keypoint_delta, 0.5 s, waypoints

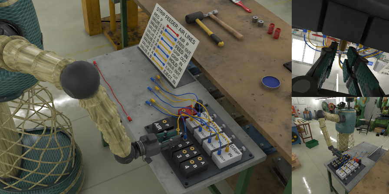R 123 1222 1040, 89 11 45, -45 -1 89, 23. Base. Camera 2052, 0 69 73, 100 0 0

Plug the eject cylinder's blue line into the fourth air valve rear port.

R489423504487561495490551496 B500500500
